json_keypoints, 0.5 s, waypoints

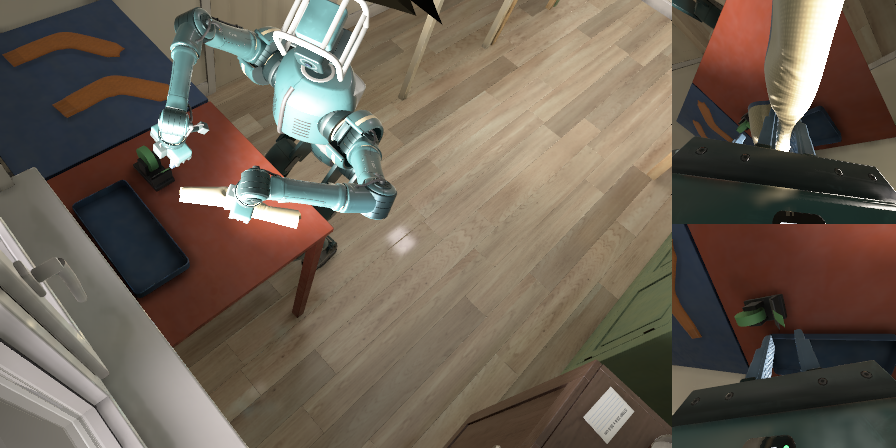R 503 -66 201, 3 -29 -96, -7 95 -29, 29. L 463 208 266, -7 -37 -92, 77 57 -29, 16. Base. Camera 858 762 1331, -44 -29 -85, -73 66 16
{"right": {"points": [499.8, -31.0, 316.3, 504.6, -89.4, 208.6, 501.3, -42.1, 194.3]}, "left": {"points": [471.7, 252.7, 376.5, 477.4, 218.1, 260.4, 449.5, 197.6, 270.8]}, "base": [0.0, 0.0, 0.000]}

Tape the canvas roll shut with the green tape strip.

{"right": {"points": [501.5, -26.6, 296.2, 506.3, -89.8, 191.3, 503.1, -43.3, 174.8]}, "left": {"points": [472.7, 303.4, 337.4, 466.2, 213.2, 257.3, 461.5, 197.4, 280.5]}, "base": [0.0, 0.1, 0.000]}
